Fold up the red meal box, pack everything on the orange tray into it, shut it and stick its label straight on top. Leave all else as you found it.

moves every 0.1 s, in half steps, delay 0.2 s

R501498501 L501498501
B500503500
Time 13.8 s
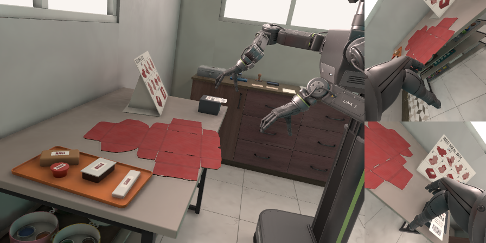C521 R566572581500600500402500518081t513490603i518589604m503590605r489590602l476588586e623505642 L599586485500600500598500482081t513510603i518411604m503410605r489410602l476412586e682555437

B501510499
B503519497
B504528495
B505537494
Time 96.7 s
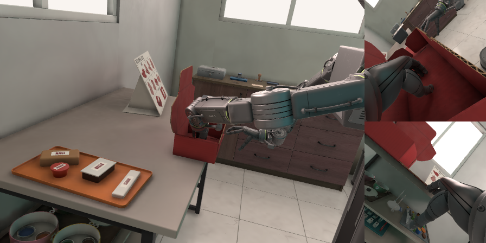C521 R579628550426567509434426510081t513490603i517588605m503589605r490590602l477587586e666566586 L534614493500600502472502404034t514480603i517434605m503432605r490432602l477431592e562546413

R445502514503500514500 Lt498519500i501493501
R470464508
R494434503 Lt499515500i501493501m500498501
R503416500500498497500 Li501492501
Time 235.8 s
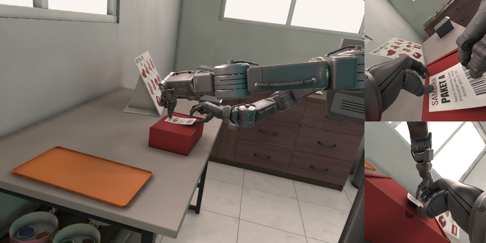C521 R526590509429567521436426518020t513521604i520553605m505553605r491534553l482533550e627570548 L501593522499597522503522403023t512478604i520443606m505442605r492466556l482467550e540535431

R580472540t499502500e557490562 L546498486t499498500
R586468549e564484566 L534520488t499496500
R582470550e565482562 L515528495
R571474548e559482554 L506522500
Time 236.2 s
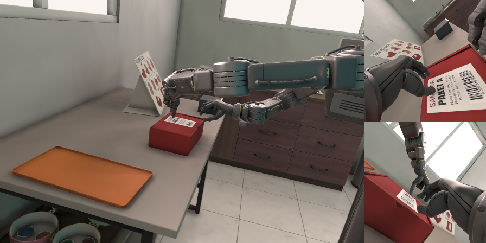C521 R537587513429567521436426518016t513524604i520554605m505553605r491534555l482533550e635570556 L505591521499597522503522403028t513483605i520443606m505442605r492466556l482467550e539533426

R550482537 L501508501t500499500
R526490522 L500490503500500500500t500499500
L511482500e497480489
R503498503 L534482491e494470478
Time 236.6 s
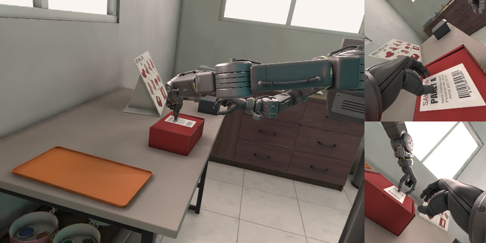C521 R550582521428567521436425518016t512525604i520554605m505553605r491534555l482533550e645567566 L507593520499597522504522403024t512479605i520443606m505442605r492466556l482467550e539534426

L545496485
L534518488t500501500
L515528495
hold
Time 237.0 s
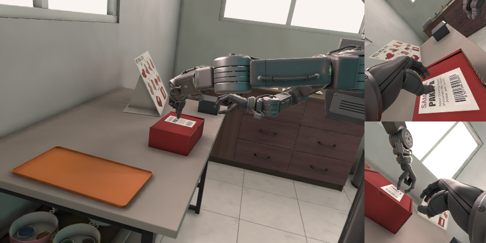C521 R550582522429567521436426518016t512525604i520554605m505553605r491534555l482533550e647567567 L510591519499597522504523403024t512478605i520443606m505442605r492466556l482467550e538530422

L501506501
L500490503
L513480498
L535482489
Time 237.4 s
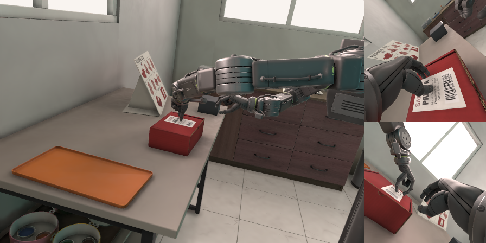C521 R551582522428567521436425518016t512525604i520554605m505553605r491534555l482533550e647567567 L512593518499597523504523403023t512478604i520443606m505442605r492466556l482467550e538531422

L545496485
L534518488
L515528495
L503522500
